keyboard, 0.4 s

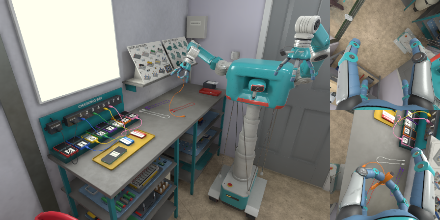R 102 420 1456, -48 86 -19, -43 -5 90, 7, tips 0 -10 110, 75 0 122, 0 10 110, -76 0 122. L 584 254 897, -1 100 0, -83 -1 55, 126, tips 0 73 123, 73 0 123, 0 -73 123, -73 0 123. Base. Camera 741, -1 42 91, 100 2 0

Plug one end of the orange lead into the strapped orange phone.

R> a1 f9 w1 i1 l1 x7
